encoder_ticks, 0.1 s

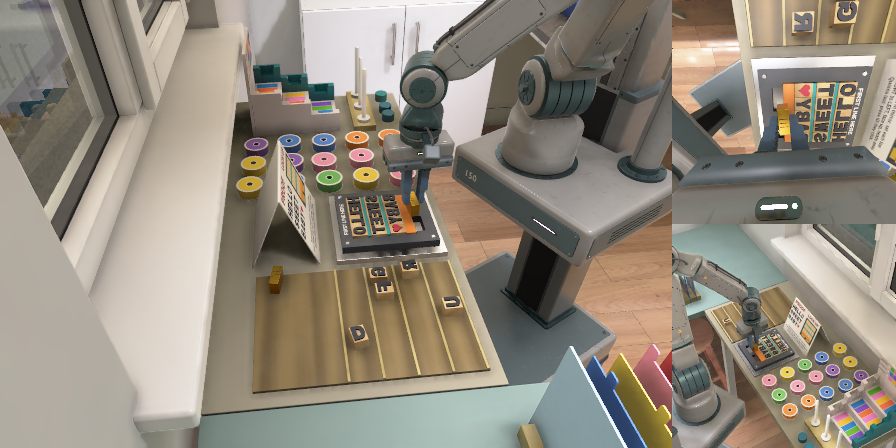R joints -65 31 -77 137 45 45 67, 388 -4 70, 1 0 -100, 92 -39 1, 15. Torso joints 454. Base. Camera 883 545 633, -39 -65 -65, -85 53 -2
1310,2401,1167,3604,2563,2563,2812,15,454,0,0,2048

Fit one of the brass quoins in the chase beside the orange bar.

1326,2383,1142,3641,2556,2544,2795,9,454,0,0,2048
